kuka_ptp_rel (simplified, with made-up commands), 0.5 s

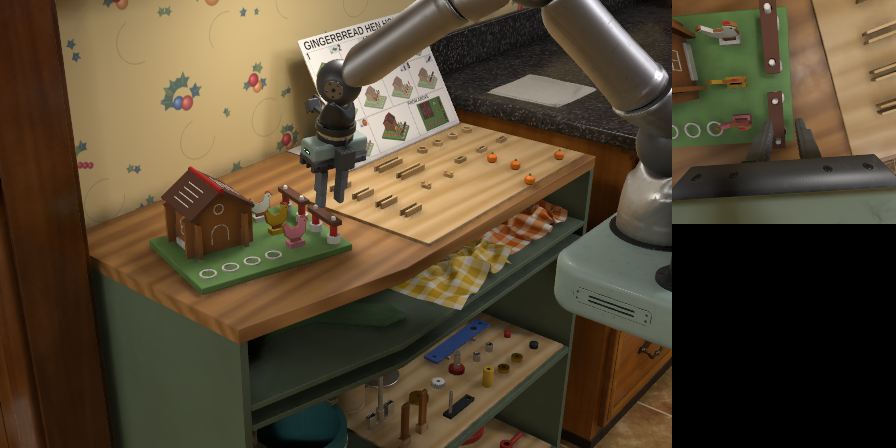R joints -51 38 -23 94 11 46 40, 525 309 89, 14 -3 -99, -25 -97 0, 29. Torso joints 533. Base. Camera -483 1436 748, 60 -68 -43, -75 -66 -1

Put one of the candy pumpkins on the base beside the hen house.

PTP_REL {A1 19.44, A2 -15.02, A3 11.93, A4 21.97, A5 1.57, A6 -14.73, A7 -41.40}
GRIP(37.6)
